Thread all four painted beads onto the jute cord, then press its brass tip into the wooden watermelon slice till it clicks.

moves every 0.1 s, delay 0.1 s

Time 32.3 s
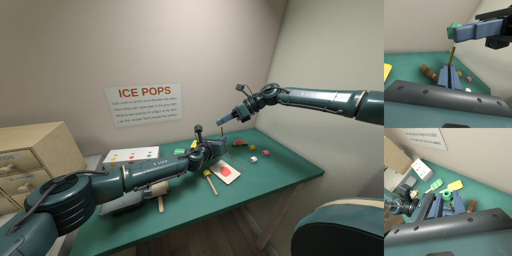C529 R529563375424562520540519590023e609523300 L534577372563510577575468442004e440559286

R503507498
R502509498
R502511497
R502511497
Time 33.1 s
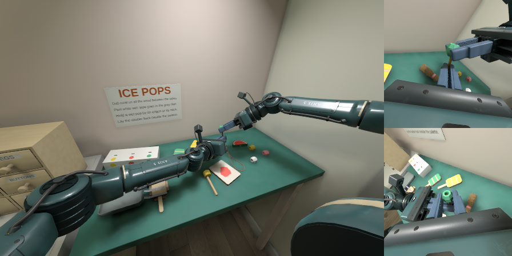C529 R531570373424562520540519590023e612527298 L534577372563510577575468442004e440559286

R500499500500500500510
R500497501
R499494502
R498493502
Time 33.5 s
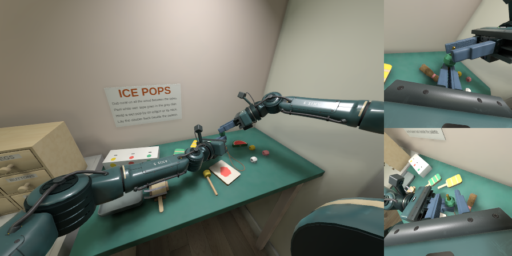C529 R531570373424562520540519590033e611527298 L534577372563510577575468442004e440559286

R499495501
hold
hold
hold
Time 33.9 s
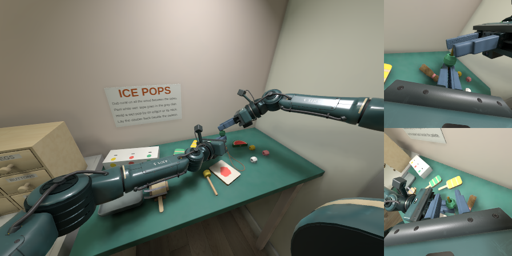C529 R531568374424562520540519590033e611526299 L534577372563510577575468442004e440559286

R500500500500500500467
hold
hold
hold
hold
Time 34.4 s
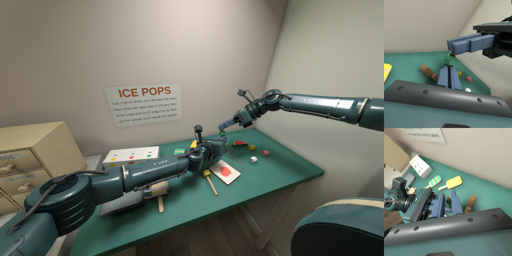C529 R531568374424562520540519590011e611526299 L534577372563510577575468442004e440559286

hold
hold
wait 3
L499500500500500500533
L499499499
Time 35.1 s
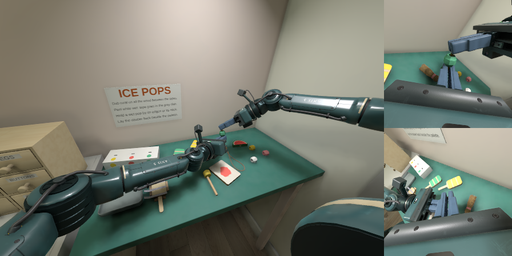C529 R531568374424562520540519590004e611526299 L534577372563510577575468442004e440559286

hold
hold
hold
hold
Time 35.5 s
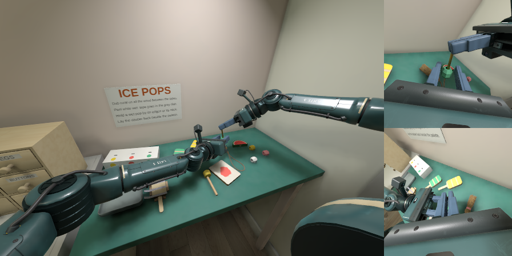C529 R531568374424562520540519590004e611526299 L534577372563510577575468442037e439559286

hold
hold
hold
L500500500500500500463
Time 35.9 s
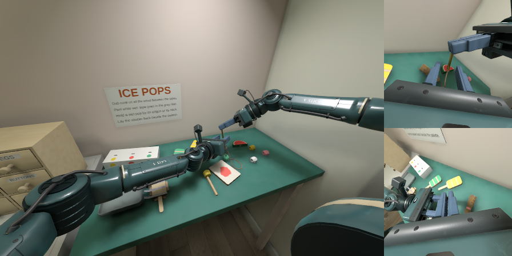C529 R531568374424562520540519590004e611526299 L534577372563510577575468442037e439559286

hold
hold
hold
hold
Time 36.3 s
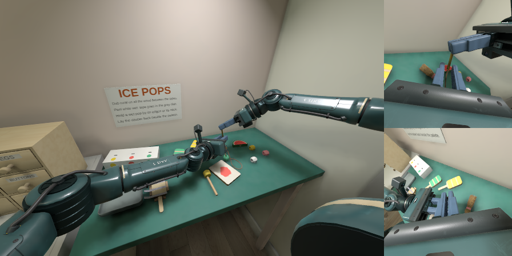C529 R531568374424562520540519590004e611526299 L534577372563510577575468442013e439559286

hold
hold
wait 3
R500499500500500500537
R501498500
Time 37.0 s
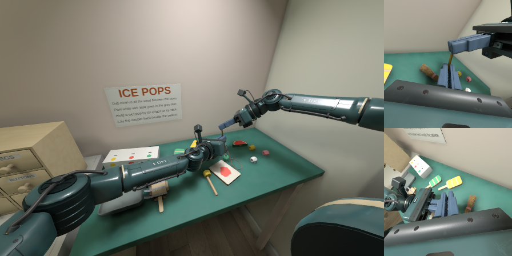C529 R531568374424562520540519590004e611526299 L534577372563510577575468442004e439559286

R503492500501500499500
R507488500501499498500e502502498
R510489497501496497500e502501498
R513495495501494494500e501498498
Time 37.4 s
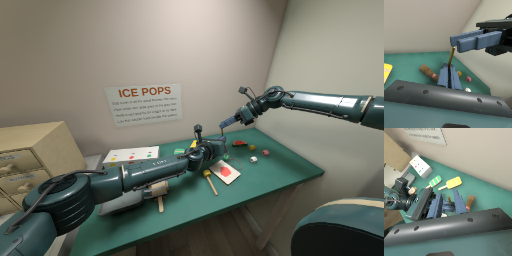C529 R532564374425563520540518590031e611526298 L534577372563510577575468442004e439559286

R515503493502491490500
R516512491502488487500
R517516490503487486500
R517516490503487486500
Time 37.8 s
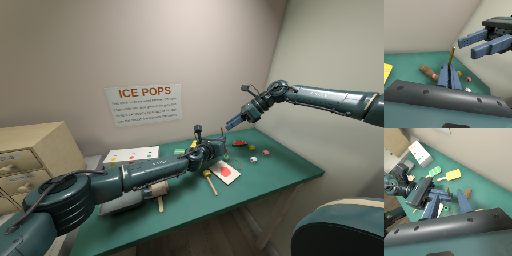C529 R539565371432572513529511595041e611525298 L534577372563510577575468442004e439559286

R517516490503487486500
R517516490503487486500
R517516490503487486500
R518515491503487486500
